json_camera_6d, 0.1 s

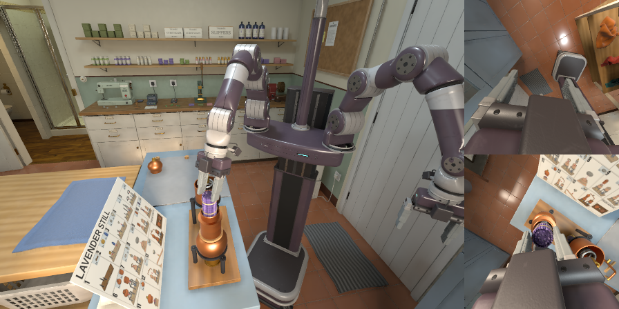R -73 118 635, -19 95 24, -80 -29 52, 45. L 539 215 594, -1 88 48, -86 -25 44, 94. Base. Camera 1585, 1 -88 -48
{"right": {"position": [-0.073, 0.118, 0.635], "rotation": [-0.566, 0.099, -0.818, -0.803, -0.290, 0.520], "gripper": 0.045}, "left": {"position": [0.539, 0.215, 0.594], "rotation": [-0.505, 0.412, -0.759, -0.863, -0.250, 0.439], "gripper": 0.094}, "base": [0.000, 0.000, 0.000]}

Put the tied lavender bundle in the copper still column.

{"right": {"position": [-0.073, 0.141, 0.647], "rotation": [-0.566, 0.098, -0.818, -0.803, -0.290, 0.521], "gripper": 0.036}, "left": {"position": [0.539, 0.216, 0.593], "rotation": [-0.505, 0.411, -0.759, -0.863, -0.249, 0.439], "gripper": 0.094}, "base": [0.000, 0.000, 0.000]}
